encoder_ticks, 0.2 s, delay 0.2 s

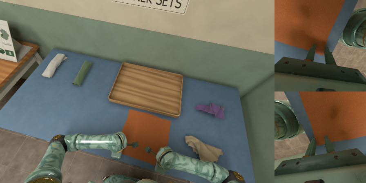R joints 56 37 -81 133 95 -124 49, 300 -119 27, 1 0 -100, 99 -11 1, 28. L joints 43 31 -66 130 99 -139 47, 311 106 24, 0 -1 -100, -100 -5 0, 29. Torso joints 287. Base. Camera 192 21 874, 53 8 -85, 23 -97 5
2682,2467,1130,3564,3128,640,2611,28,2535,2400,1294,3524,3174,463,2579,29,287,0,0,2048

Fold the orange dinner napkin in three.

2672,2465,1129,3557,3111,646,2601,28,2522,2399,1299,3517,3152,471,2560,30,287,0,0,2048
